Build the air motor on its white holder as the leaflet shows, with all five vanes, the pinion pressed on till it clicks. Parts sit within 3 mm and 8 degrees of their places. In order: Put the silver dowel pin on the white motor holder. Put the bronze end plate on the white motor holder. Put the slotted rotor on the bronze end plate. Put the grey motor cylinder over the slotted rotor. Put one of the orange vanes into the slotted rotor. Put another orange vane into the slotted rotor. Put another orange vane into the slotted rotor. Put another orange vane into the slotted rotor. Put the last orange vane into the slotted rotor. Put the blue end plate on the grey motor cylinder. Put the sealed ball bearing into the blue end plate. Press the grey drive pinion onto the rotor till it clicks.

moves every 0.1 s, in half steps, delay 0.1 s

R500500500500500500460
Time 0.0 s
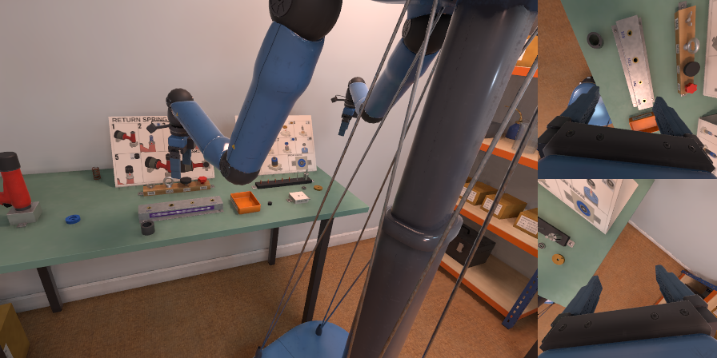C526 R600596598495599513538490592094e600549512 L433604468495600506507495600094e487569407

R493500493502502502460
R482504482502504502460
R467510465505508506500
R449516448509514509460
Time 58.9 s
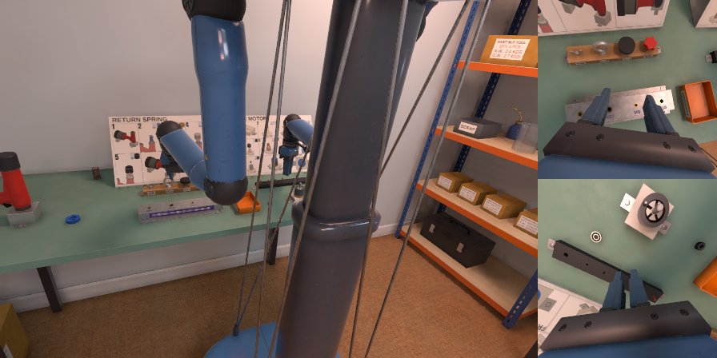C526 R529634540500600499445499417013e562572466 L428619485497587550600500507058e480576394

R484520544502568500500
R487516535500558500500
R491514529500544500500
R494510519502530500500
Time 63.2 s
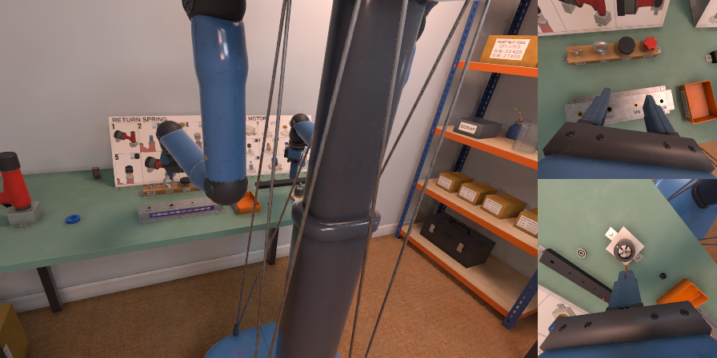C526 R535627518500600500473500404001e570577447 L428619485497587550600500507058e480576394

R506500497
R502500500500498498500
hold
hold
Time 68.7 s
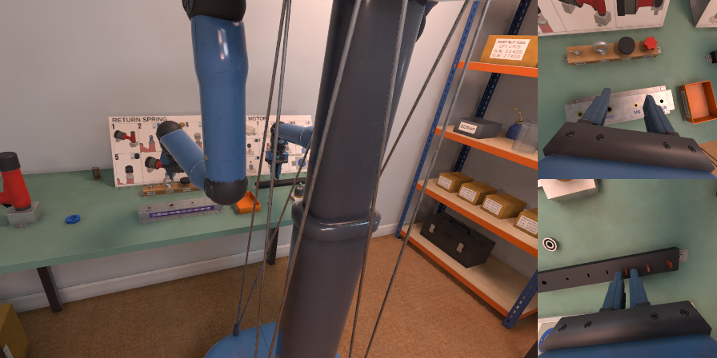C526 R517644548500600500407500464013e553565480 L428619485497587550600500507058e480576394

R500500500
R500500500500500500487
hold
hold
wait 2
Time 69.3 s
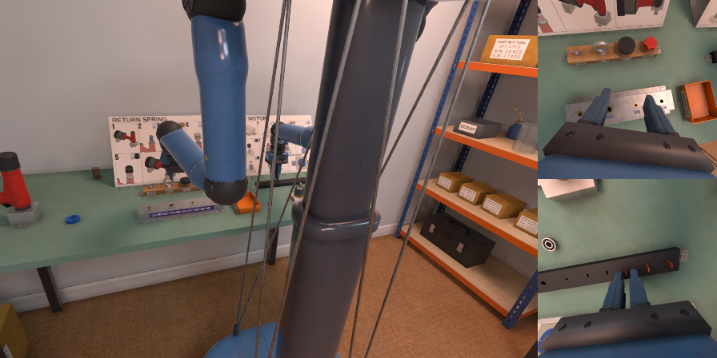C526 R517645548500600500407500464013e553564480 L428619485497587550600500507058e480576394

hold
hold
hold
R500488500
R502476500
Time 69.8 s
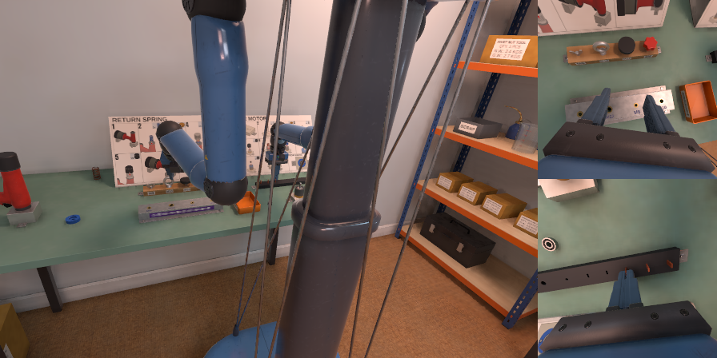C526 R517645548500600500407500464001e553564480 L428619485497587550600500507058e480576394

R504464498500502500500
R509458491500504500500
R526458474500508500500
R546462458500514500500
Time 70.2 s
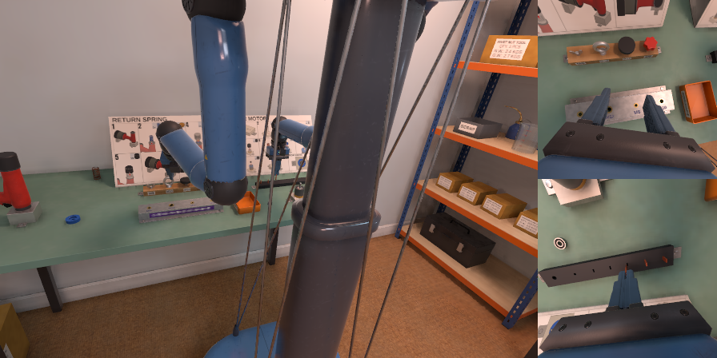C526 R518637548500600500406500465001e554566477 L427619485497587550600500507058e480576394

R565468442500522500500
R572470433498526500500
R571478435498526500500
R563486442500524498500
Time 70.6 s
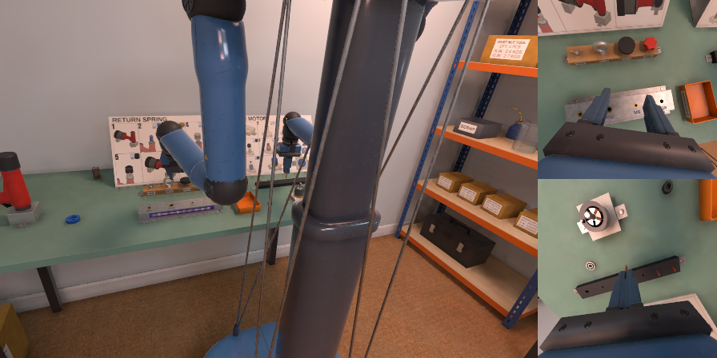C526 R530629536499600500402499479001e564573463 L428619485497587550600500507058e480576394

R549494447500518498500
R532500455498512500500
R517502468498506500500
R508504479
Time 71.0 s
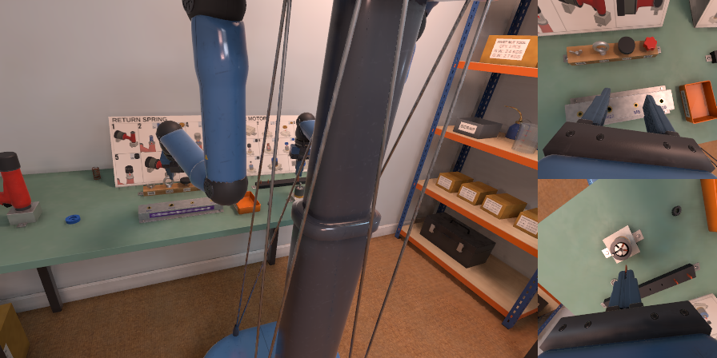C526 R541627524499600501400499493001e570576450 L428619485497587550600500507058e480576394

R503502490500502498500
R501502494
hold
hold
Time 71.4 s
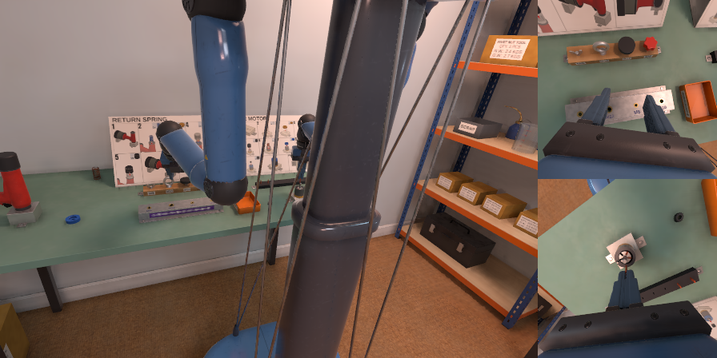C526 R542628521500600500400500495001e571577447 L428619485497587550600500507058e480576394

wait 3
R500506496
R499514492500498500500
R499514494
R500508498
